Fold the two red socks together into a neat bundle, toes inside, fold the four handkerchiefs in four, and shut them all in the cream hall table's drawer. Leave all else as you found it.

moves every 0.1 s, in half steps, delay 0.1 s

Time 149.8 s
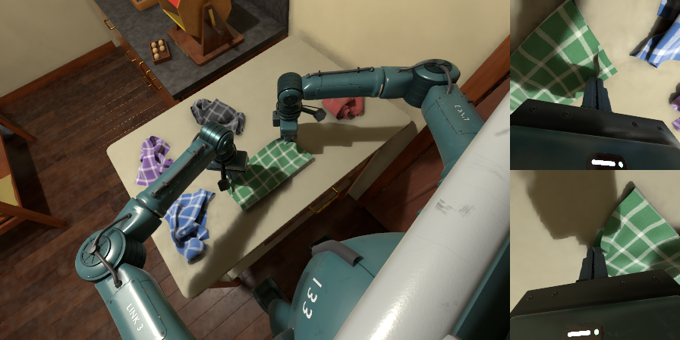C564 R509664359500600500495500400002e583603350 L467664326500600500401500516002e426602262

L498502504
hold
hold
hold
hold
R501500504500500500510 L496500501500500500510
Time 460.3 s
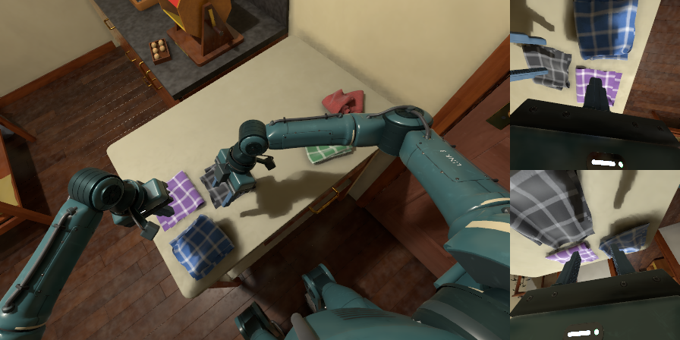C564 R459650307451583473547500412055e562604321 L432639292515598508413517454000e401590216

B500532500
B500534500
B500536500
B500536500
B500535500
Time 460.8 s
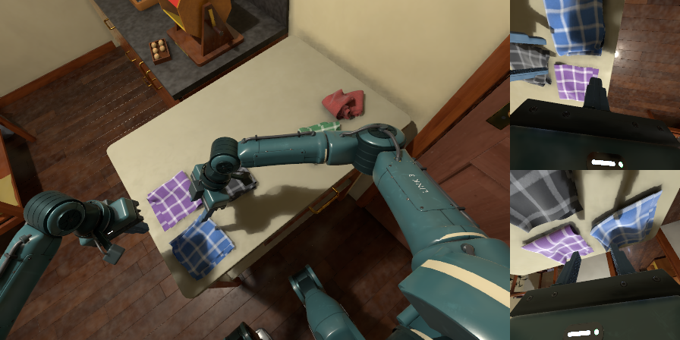C564 R444650296451583473547500412055e548604311 L417639281515598508413517454000e387590206

B500534500
B500532500
B500529500
B500524500
B500519500
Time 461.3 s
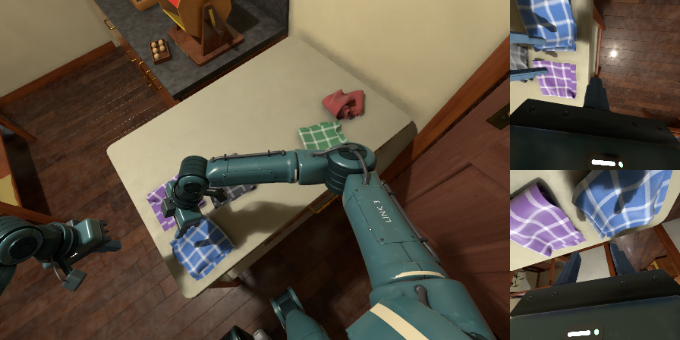C564 R429650286451583473547500412055e533604301 L403639271516598508413518454000e372590196

B500515500
B500510500
hold
hold
hold
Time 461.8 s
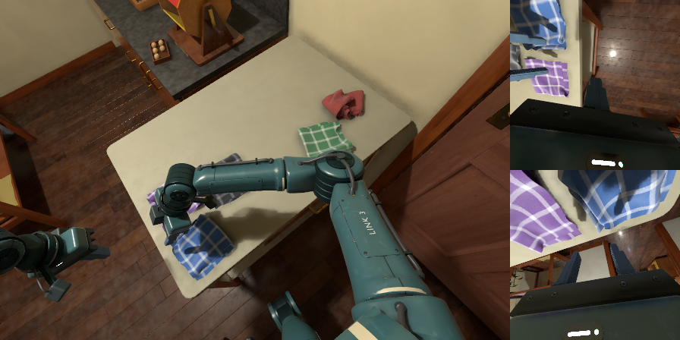C564 R425650283451583473547500412055e527604297 L398639268516598508413518453000e366590192

R535496516504500492497
R569492533509502485500
R584488543509502483496
R585490541508500481495
R583490542508500481500
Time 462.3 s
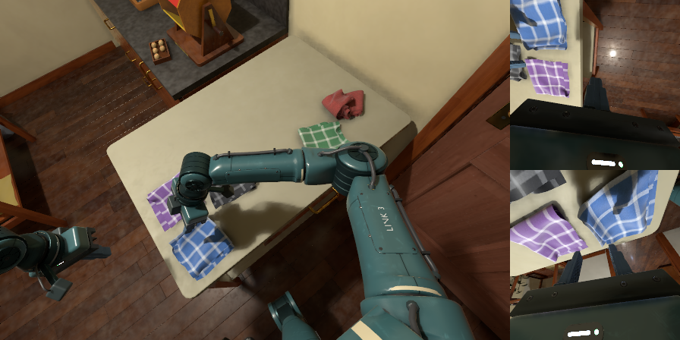C564 R439648291459589479546500411047e535600299 L399638269515598508413517454000e366590192

R582490540509502483500
R583490539509502483500
R584492536509502483496e552468498
R586496532508500484500
R588500528506500485500
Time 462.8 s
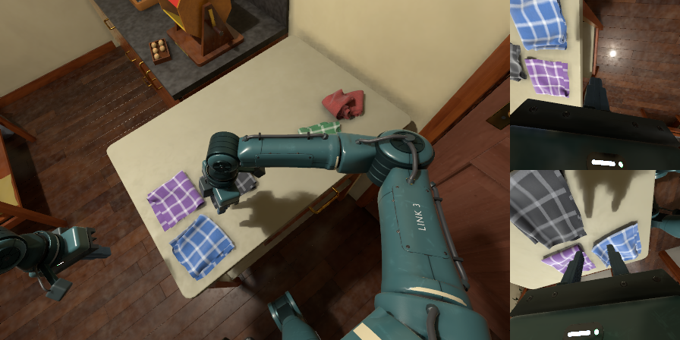C564 R462645301473596487544501410043e549593299 L398639268516598508413517454000e366590192

R589502527506500485500
R589502527506500485496
R588502528506502485500
R588502528506502485500
R586500526506500485500
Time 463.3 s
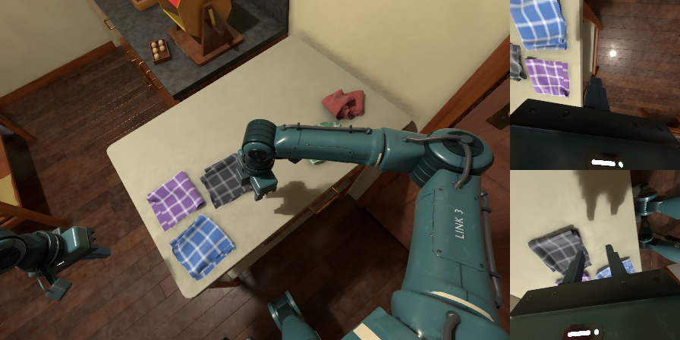C564 R486645309486599493544500410039e565587295 L398638268515598508413517454000e366590192

R589500527508500484497
R591500528509500485500
R590504524509500488500
R582516507518502494500
R577530491528502501500
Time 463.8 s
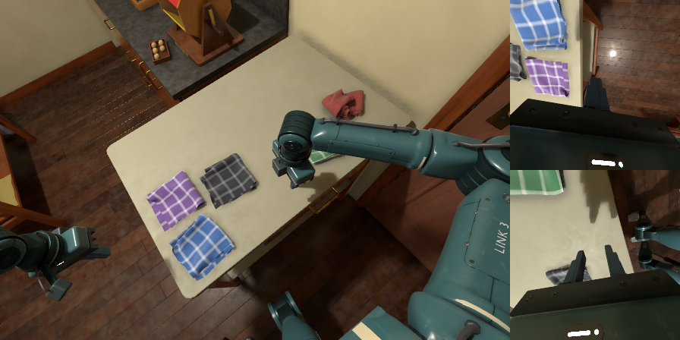C564 R510646316498600502544502410036e578582287 L398639268515598508413517454000e366590192

R572536482532502505500
R572536479533500507497
R571538478536500507500
R571536478536500507500
R570534479535502509500
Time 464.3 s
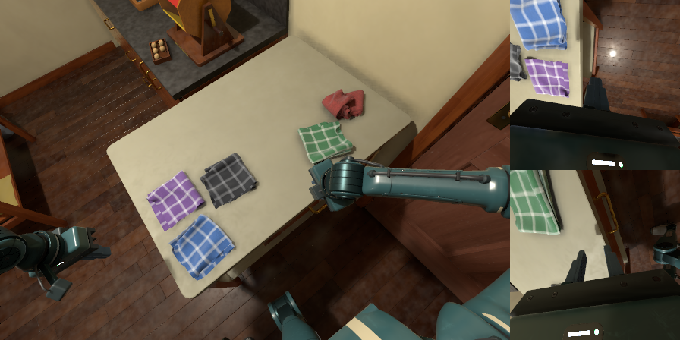C564 R530656311493594533542532415033e595573270 L398639268516598508413517454000e366590192

R566534481533502507500e523470454
R551538484533500507500e515494471
R534544489533500507500e505516494
R517554492533500507497
R502564496535500506497
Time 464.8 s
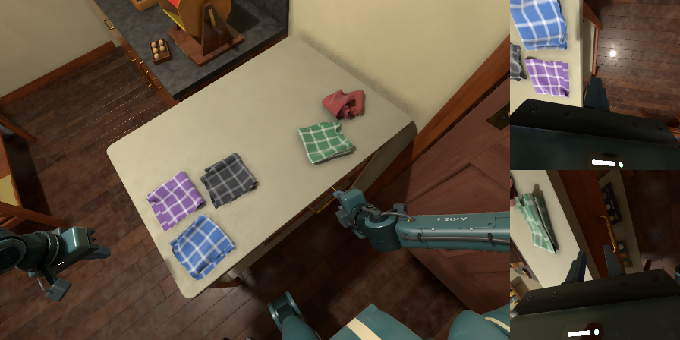C564 R544667306488579560538559429033e601568260 L398638268515598508413517454000e366590192

R493566498536500507500
R490564497535500509500
R491564495535502509500e439598555
R492566493535502509500
R494546492525502506500
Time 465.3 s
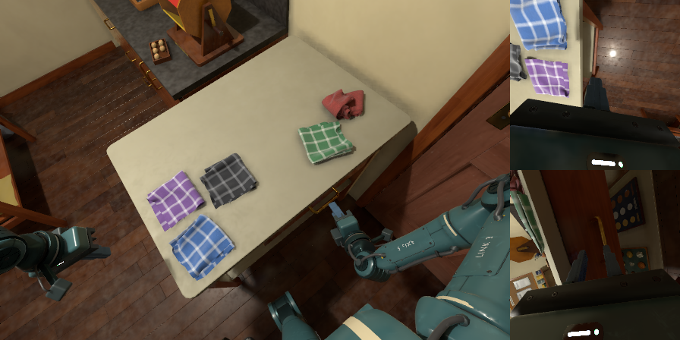C564 R542685305483555582533582452030e588588277 L398639268515598508413517453000e366590192

R496518498
hold
hold
hold
R500500503
R501504507
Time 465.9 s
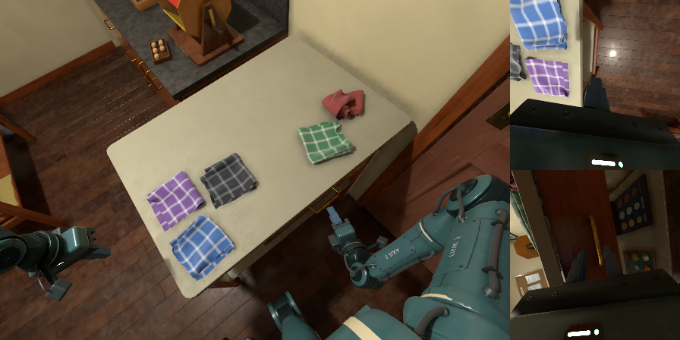C564 R542689305482548586531586459030e582598279 L398639268515598508413517454000e366590192

R502506509
R500506510
R500506510
R500508510
R501508507
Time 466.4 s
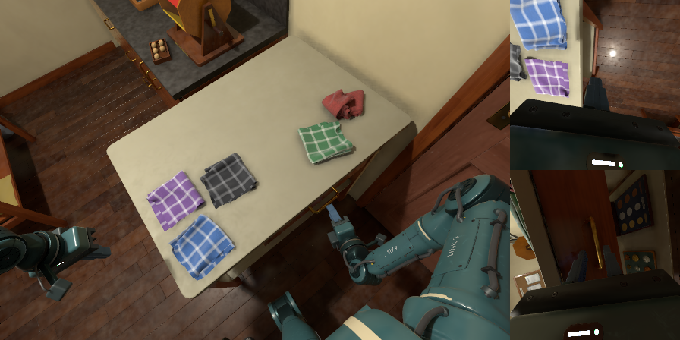C564 R542691307482548586531586459030e581599279 L398639268515598508413517454000e366590192

R502506509
R502506509500500500497
R500506510
R499508508
R500506510
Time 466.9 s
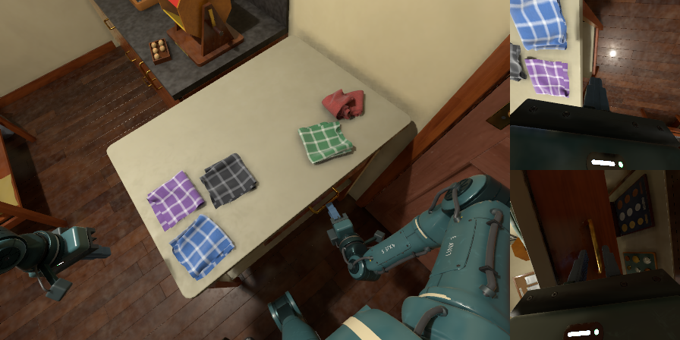C564 R542692309482548586531586459027e580599280 L398639268515598508413517454000e366590192

R500506510
R497506510
R497506510
R497506510
R497506510
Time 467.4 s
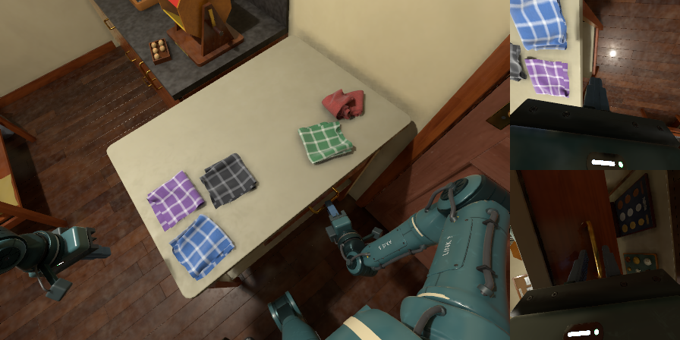C564 R542694312482548586531586459027e579600280 L398639268515598508413517454000e366590192

R497506510
R500504510
R500504510
R499506508
R497506510
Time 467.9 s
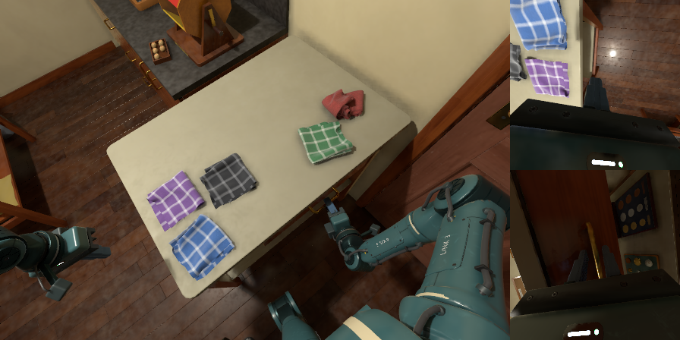C564 R541696315482548586531586459027e579601281 L398638268515598508413517454000e366590192

R497506510
R497506510
R497506510
R499504508
hold
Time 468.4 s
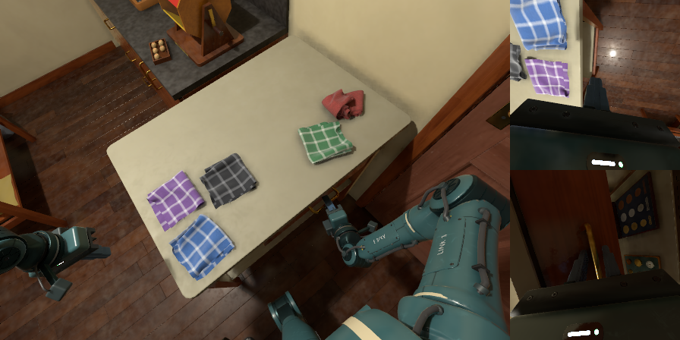C564 R541697317482548586531586459027e577602281 L398639268515598508413517454000e366590192

hold
hold
hold
R500500500500500500473
hold
hold
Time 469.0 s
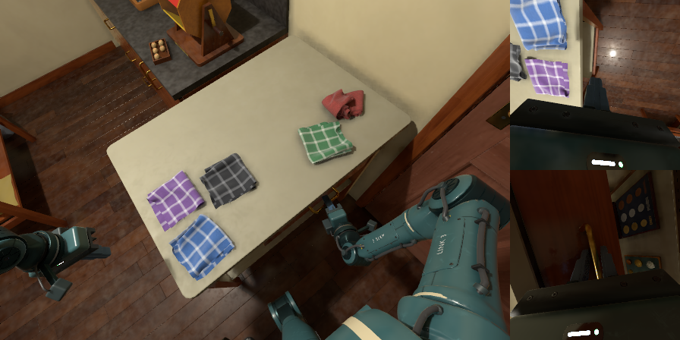C564 R541697318482548586531586459017e577602281 L398639268515598508413517454000e366590192

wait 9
R500500497
R504500495
R507500489
R511500484
R517500476
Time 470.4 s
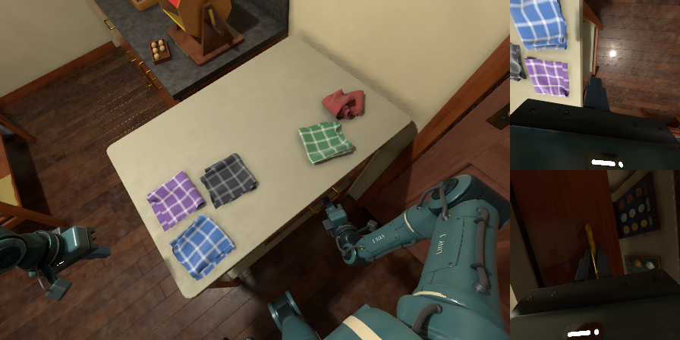C564 R541697317482547586532586459010e577602281 L398639269515598508413517453000e366590192

R521500471
R523500467
R526500465
R528500461
R531500458
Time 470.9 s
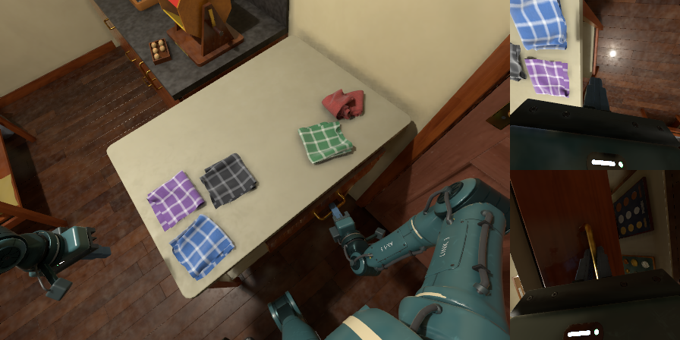C564 R546697311482547586531586460010e579602279 L398639269515598508413517453000e366590192

R531500458
R531500458
R529500459
R529500459
R531500458
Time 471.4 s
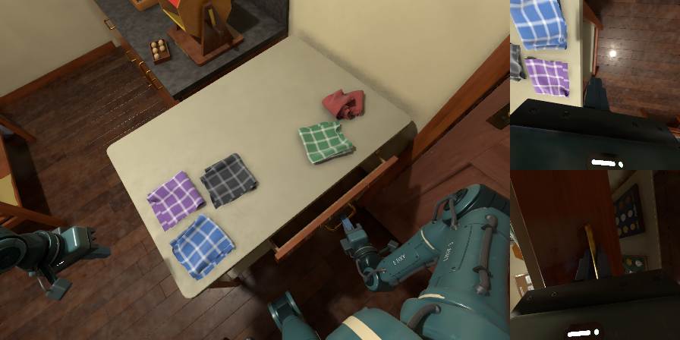C564 R552697302482547586531586460010e582603277 L398639269515598508413517453000e366590192

R531500458
R529500459
R528500461
R526500462
R526500465
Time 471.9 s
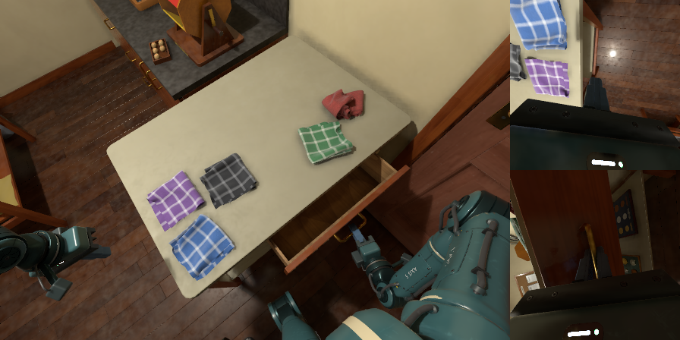C564 R559697294481547586531586460010e583604274 L398639269515598508413517453000e366590192

R522500470
R516500475
R514500482
hold
R505500491
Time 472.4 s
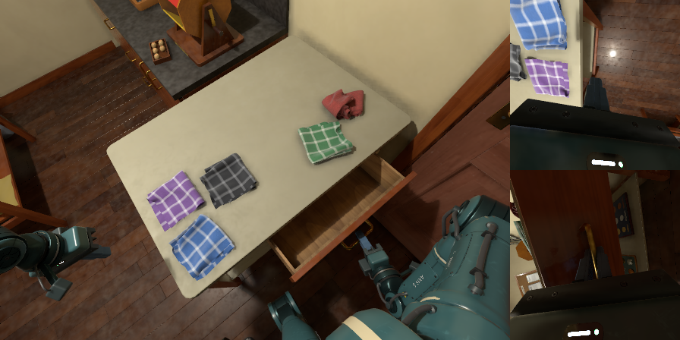C564 R563697289481547586531586460010e584605273 L398639269515598508413517453000e366590192

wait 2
R505500491
R507500487
R511500484
R512500483
R512500483
